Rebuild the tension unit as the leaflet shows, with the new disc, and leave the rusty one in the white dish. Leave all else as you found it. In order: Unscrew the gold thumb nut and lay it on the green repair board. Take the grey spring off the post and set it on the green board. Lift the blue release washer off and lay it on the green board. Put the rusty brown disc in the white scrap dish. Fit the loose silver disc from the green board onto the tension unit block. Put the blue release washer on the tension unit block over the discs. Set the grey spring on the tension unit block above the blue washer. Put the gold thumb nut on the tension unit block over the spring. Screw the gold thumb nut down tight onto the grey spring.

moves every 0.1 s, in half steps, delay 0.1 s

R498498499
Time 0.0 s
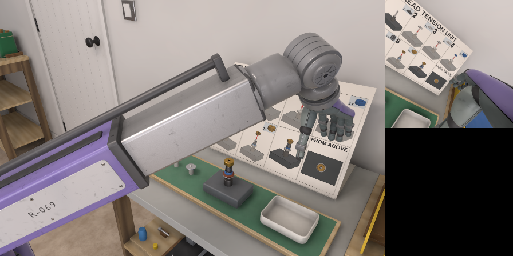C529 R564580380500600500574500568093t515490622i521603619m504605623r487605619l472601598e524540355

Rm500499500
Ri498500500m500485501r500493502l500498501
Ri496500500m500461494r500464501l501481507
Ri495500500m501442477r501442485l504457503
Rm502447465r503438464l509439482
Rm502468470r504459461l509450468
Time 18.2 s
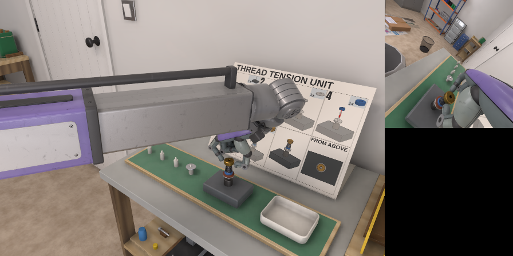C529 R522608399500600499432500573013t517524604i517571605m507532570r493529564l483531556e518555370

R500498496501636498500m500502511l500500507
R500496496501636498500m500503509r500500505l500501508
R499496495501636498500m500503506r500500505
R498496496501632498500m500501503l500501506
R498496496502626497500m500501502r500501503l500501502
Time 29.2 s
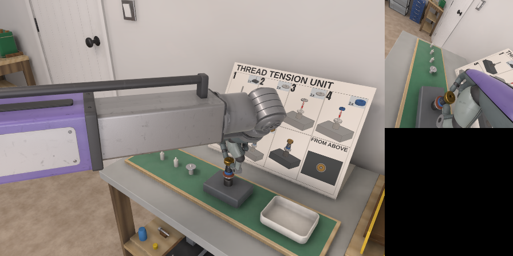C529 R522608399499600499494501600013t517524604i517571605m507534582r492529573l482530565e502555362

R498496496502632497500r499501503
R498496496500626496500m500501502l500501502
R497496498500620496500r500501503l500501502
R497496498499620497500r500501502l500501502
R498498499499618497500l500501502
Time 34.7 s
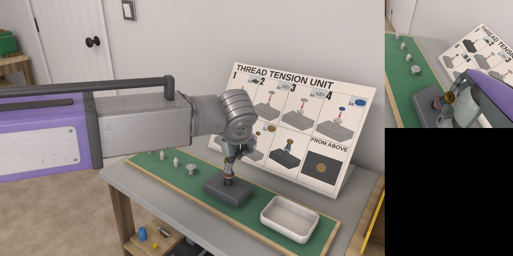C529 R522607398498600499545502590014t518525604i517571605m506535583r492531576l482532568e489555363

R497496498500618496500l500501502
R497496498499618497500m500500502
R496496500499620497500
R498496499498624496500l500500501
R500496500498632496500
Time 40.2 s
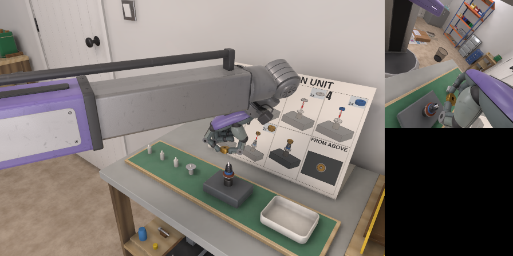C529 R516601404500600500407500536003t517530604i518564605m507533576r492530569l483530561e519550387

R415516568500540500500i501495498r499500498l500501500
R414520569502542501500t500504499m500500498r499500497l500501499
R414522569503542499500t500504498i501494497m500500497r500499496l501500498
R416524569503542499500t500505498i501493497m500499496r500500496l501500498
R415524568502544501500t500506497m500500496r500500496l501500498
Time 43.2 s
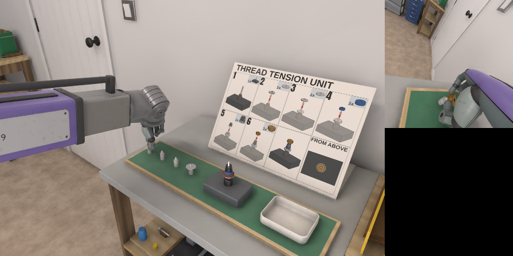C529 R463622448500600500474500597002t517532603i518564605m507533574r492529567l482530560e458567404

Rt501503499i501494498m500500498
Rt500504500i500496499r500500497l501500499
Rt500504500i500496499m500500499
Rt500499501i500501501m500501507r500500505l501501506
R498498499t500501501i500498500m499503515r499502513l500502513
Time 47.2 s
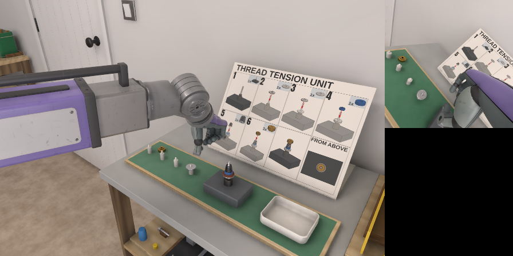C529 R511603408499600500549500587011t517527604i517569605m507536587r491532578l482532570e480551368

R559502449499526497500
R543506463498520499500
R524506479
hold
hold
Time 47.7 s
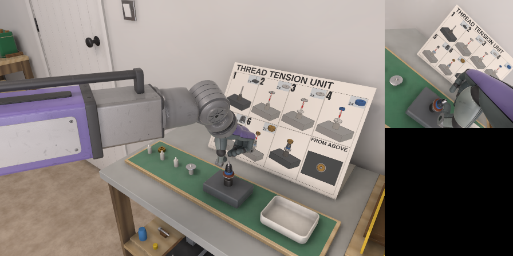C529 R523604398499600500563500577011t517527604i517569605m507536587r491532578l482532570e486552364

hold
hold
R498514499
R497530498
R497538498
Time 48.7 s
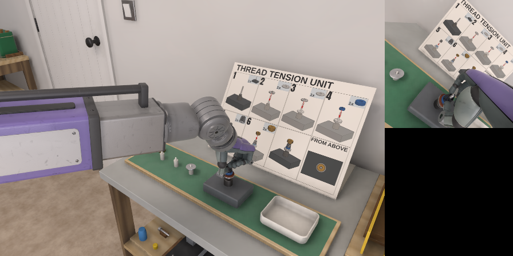C529 R522612399500600500563500577004t517531604i518564605m507536587r491532578l482532570e485559364

Rt500501500i500495499
Rt500502500i500495499
Rt500500499i500499499
Rt501503498i501498498m500498496r500499496l501499497
Rl501499496
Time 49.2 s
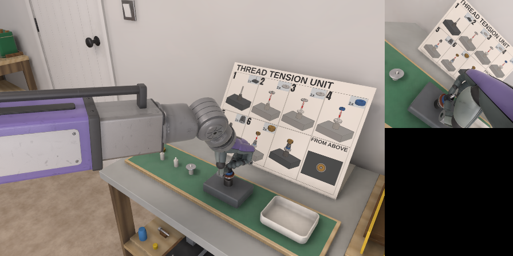C529 R522612398500600500564500577002t517532604i519561604m507536586r492532578l482532570e485559364

Rt501504498i501496498m500498496r500499496l502499496
Rt500503498m500498496r500499496l502499496
Ri500495498m500498496r500499496l501500496
R501494498m500499496r500499496l501499496
R501490498m500499496r500499496l501500497
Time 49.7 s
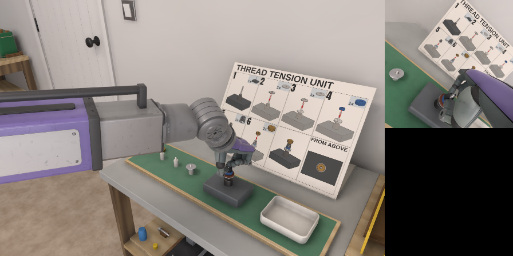C529 R522612398500600500564500577000t518533604i519561604m507533580r492530572l483531563e485559364

R500478500m500499496r500499496l501500497
R498468499
R498456499m500500497r500499496
R498448499
R489454507
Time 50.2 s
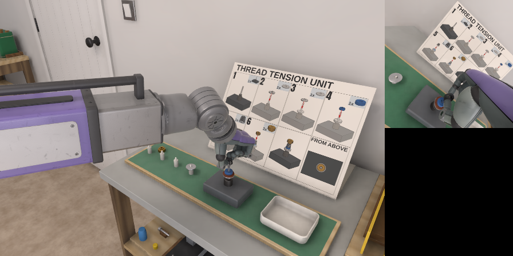C529 R522604398500600500564499577000t518533604i519561604m507533575r492529568l484531559e484552364

R474470519m500500498r500500497
R453492539
R433506557
R416520569
R408528575
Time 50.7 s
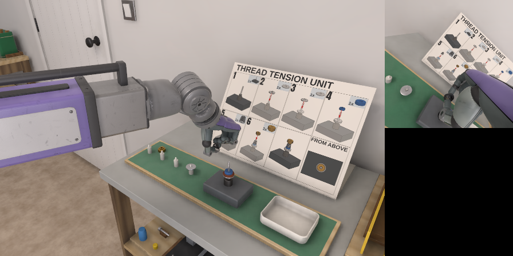C529 R510602409501600500564500577000t518533604i519561604m507533573r492529567l484531559e474551372

R404532578
R405536576
R405538576
R407542577
R414542572
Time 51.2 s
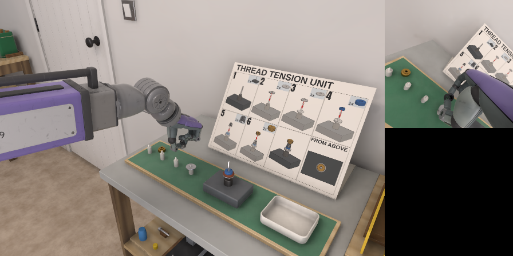C529 R487611427501600500564500577000t518533604i519561604m507533573r492529567l484531559e454558386

R426540561
R444534546
R461530530
R479520515
hold
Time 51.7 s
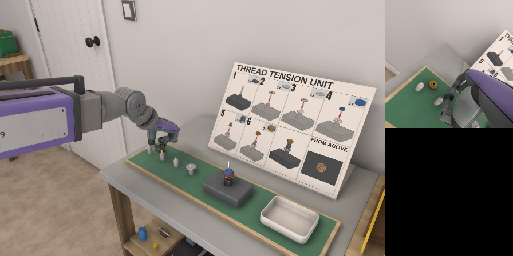C529 R474620438501600500564500577000t518533604i519561604m507533573r492529567l484531559e444565395

hold
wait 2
R501500498
R501504498
R501508498
R501510498
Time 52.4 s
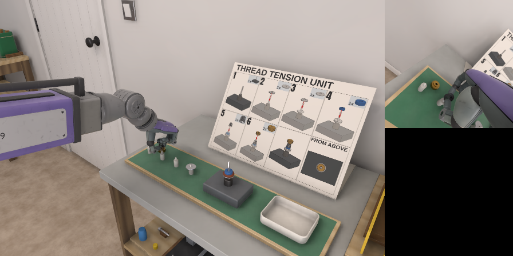C529 R474621438501600500564499577000t518533604i519561604m507533573r492529567l484531559e444566395

R501510498t499503498i501496499
R501510498
R499510497
R498510499
hold
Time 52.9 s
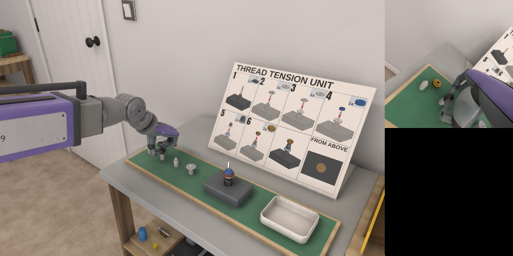C529 R474624438500600500564500577000t517534604i519561605m507533573r492529567l484531559e444568395

hold
hold
Rt500502499i500497499l500500501
R501498498500502500500t500500499i500499500r500500499l500500501
R501498498500500500500t500499500i500501500r500500501l501500500
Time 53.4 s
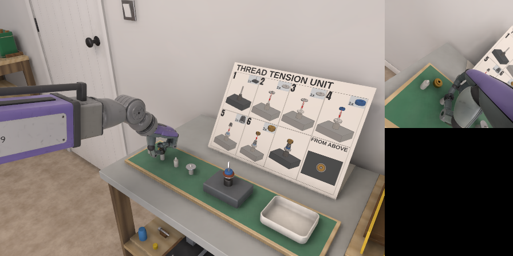C529 R474624438500600500564499577000t517534604i519561605m507533573r492529567l483531559e444568395

Rr500500501l501500500
R501494498t500499500i500501500r500500499
R501490498t500498500i500501500r500500499
R499480497t500495500i500504500
R500468496t500494500i499506500m500501505r500500503l499500505
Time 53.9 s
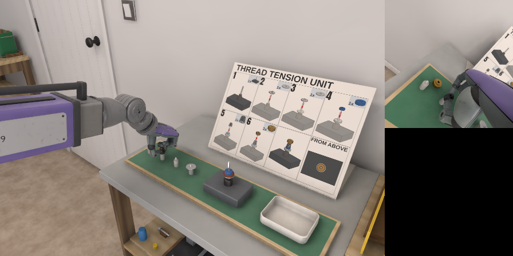C529 R474623438501600500564500577001t517531604i519563605m507533573r493529567l484531559e444567395

R514452485t500496500i499505500m500502509r499502505
R531440472m499502510r499501506
R555440451m499503508r499502506l500501507
R573446437m499502505r500500504
R587456426m500501503r500501503l500501505
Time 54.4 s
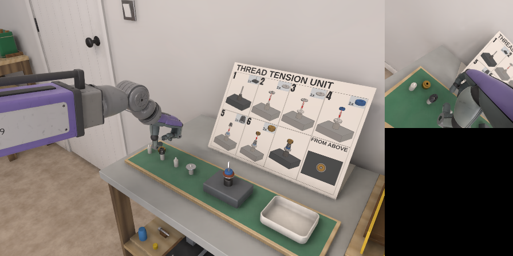C529 R481611432500600500564500577010t517527604i518569605m506535584r492530575l483531566e451557388

R590466424m500501502r500501502
R591474422l500501502
R592480420l500501502
R592482420m500500501
R590486421
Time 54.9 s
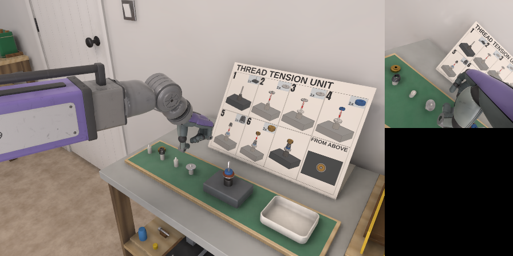C529 R504604414500600500564500577011t517527604i518569605m506536586r492531578l482532570e470552374

R583492429
R570498437
R553502455
R536504468
R518504483
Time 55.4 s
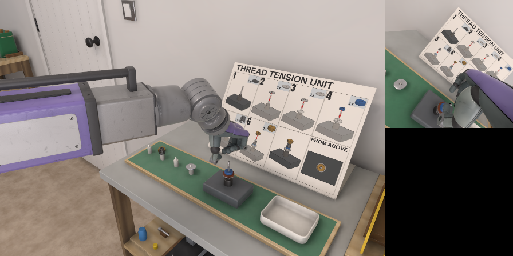C529 R521603400500600501564499577011t517527604i518569605m506536587r492532578l482532570e484552364

hold
hold
hold
hold
hold
R498518499499500502500
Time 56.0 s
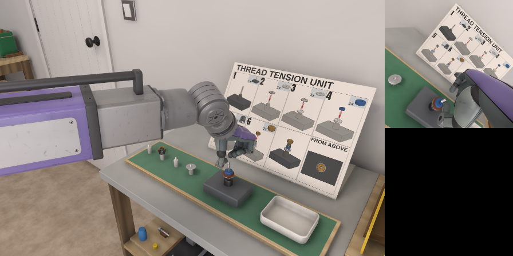C529 R522604398500600500564500577011t517527604i518569605m506536587r492532578l482532570e485552364

R498536499
R500546500
R500538500t500502500i500498500
R498528499t500505500i500495500
R498516499
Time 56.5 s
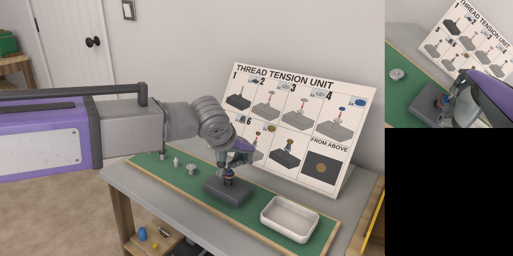C529 R522613398500600500564501577008t517528604i518567605m506536587r492532578l482532570e485559364

Ri500495499
Ri501495499
Rt500501500i501495499
Rt500498499i500499499
Rt500501498i500498498m500500498r500499498l500500499
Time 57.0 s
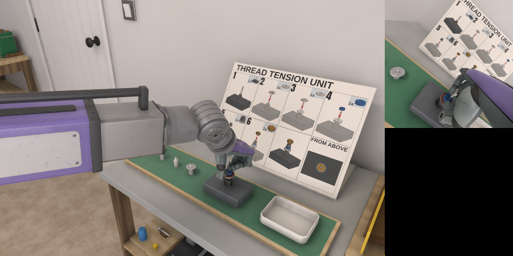C529 R522614398500600500564500577003t517531604i519562605m506536587r492532578l482532570e485560364

Rt501503498i501497498m500499496r500499496l501500497
Ri501496498m500498496l501499497
Rt500503499m500498496r500499496l501499496
Rt500504499i501495499m500498496r500499496l501499497
Rt500505498i501494498m500498496r500499496l501500497
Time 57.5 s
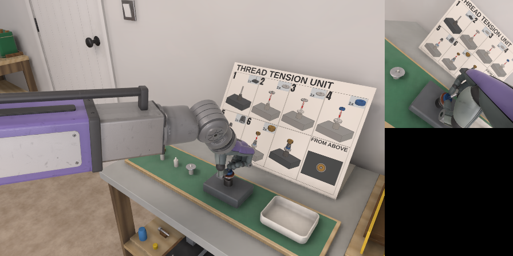C529 R522614398500600500564500577000t518532604i519561604m506534581r492530574l483531565e485560364

Rm501499496r500499496l501500497
R501494498t500506496i501493496m501499496r500499496l501500497
R501486498i501492496m500499496r500499496l501500497
R500470500m500499496r500499496l501500497
R498458499m500499496r500499496l501500497
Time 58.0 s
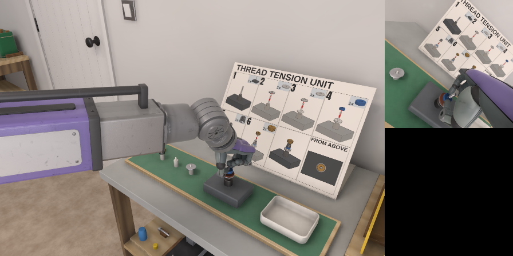C529 R522611398500600500564501577000t518533604i519561604m507532575r492529569l483531560e485558364

R498444499
R497440501m500500497r500500497l500500498
R486452512
R467476527
R445502544m500501498r500501498
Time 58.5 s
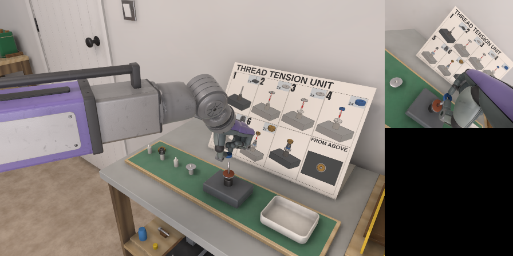C529 R520600401500600500564500577000t518533604i519561605m507532571r492528565l483531557e482549366

R428520557
R418534567
R412540573
R412546573
R413548571
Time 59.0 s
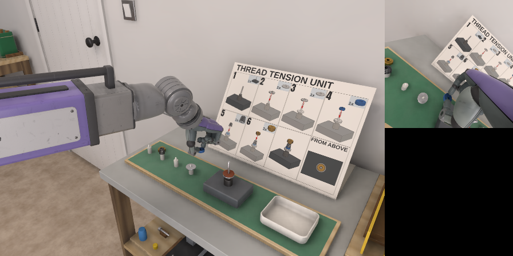C529 R500608416500600499564501577000t518533604i519561605m507533570r492529564l483531557e465555378

R422550563
R436546552
R455540536
R471530520
R486516508
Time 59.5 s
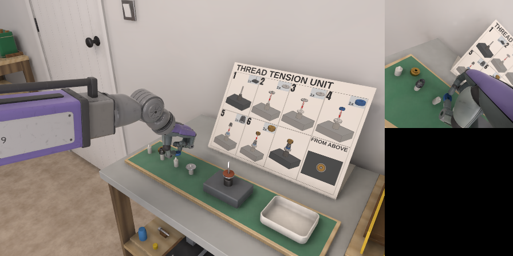C529 R486619428500600499564500577000t518533604i519561605m507533570r492529564l483531557e454564387

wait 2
R501498498
hold
R501500498
R501502498
R501504498
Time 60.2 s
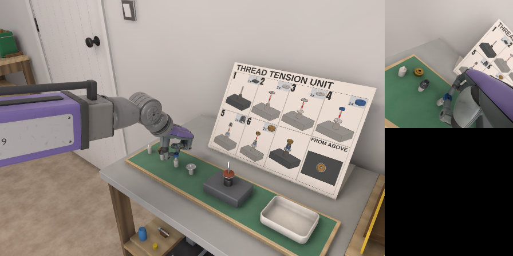C529 R486620428500600500564500577000t518533604i519561605m507533570r492529564l483531557e453565387

R501508498
R501510498
R501510498
R501510498
R499510497
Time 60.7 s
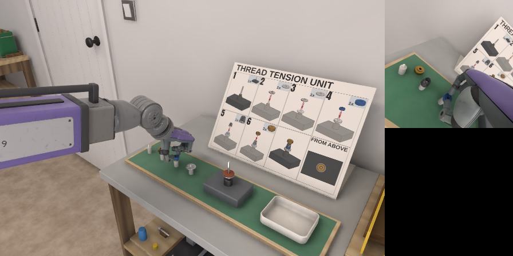C529 R486623428500600500564500577000t518533604i519561605m507533570r492529564l483531557e454567387

R498508499
hold
hold
hold
Rt500503498i501495497
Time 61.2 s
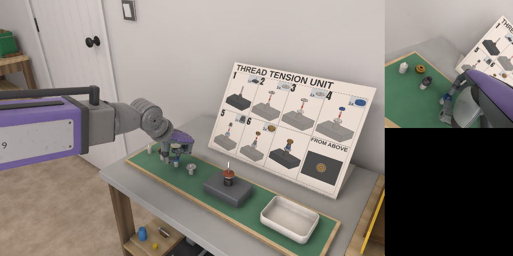C529 R486624429500600500564500577000t518533604i519561605m507533570r492529564l483531557e454568387

Rt500501500i500499500
R501498498t500499500i500501500r500500501
Rr500500501
R501494498t500498500i500502500r500500499
R499490497t500497500i499504501m500500504r500500502l500500502
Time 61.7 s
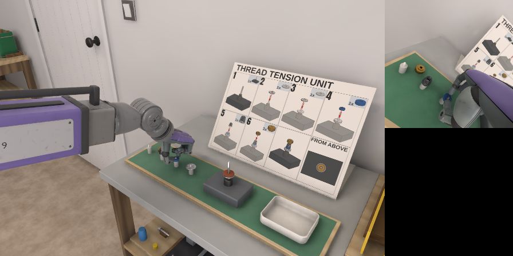C529 R486624429500600500564500577000t518532604i519562605m507533570r493529565l483531557e454568387

R499482497t500494501i499506501m500501508r499500503l499501504
R502472497t499492500i498508501m500501511l500500505
R512454488t499492501i499508500m499502510r499501508l500501508
R525440478t499495500m499503508l500500505
R548436459m499502506r500502506l500500506
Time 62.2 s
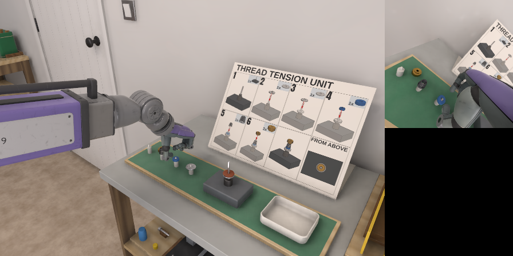C529 R488615427500600500564500577016t517522605i517572606m506535583r492530573l482531564e455561386

R567442443m500501503r500501503l500500505
R581452432t500500499m500501502r500501503l500501505
R583464429l500501502
R587474426501500498500m500501501l500501502
R585480425
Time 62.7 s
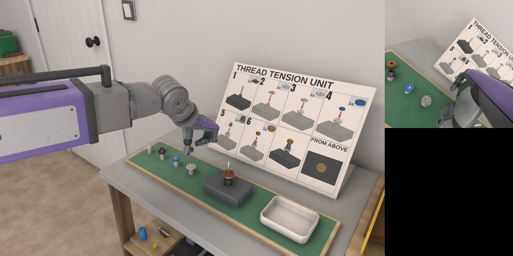C529 R506605411500600500564500577018t517522604i517573606m506536586r492531578l482532569e471553374

R578486433
R568492441
R550500456
R533506469
R517506484
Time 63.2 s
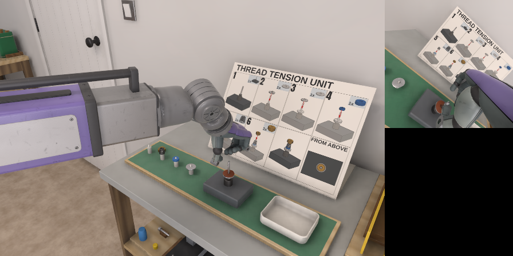C529 R521604399500600501564500577018t517522604i517573606m506536586r492531578l482532570e484552364

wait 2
R498498499
hold
R498510499
R498530499
R498546499
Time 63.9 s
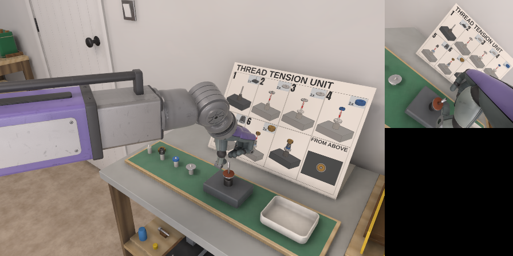C529 R522605398500600500564500577018t517522604i517573606m506536586r492531578l482532570e485554364

R499548497
R499540497t500503500i500496500
R499524497t500505500i500495500
R498512499i500495500
Ri500495500
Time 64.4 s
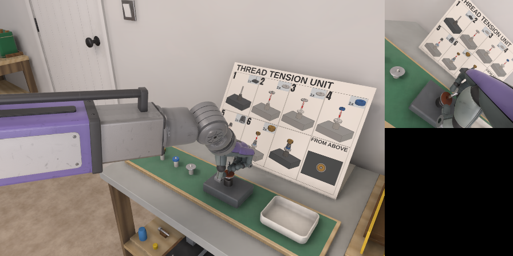C529 R522615398500600500564500577013t517525604i517570606m506536586r492531578l482532570e485561363

Rt500502500i501495499
Rt500502500i500499500
Rt500498499i500499499
Rt500502498i500496498m500499499r500500499l501500500
Ri501495498m500498496r500499496l501500497
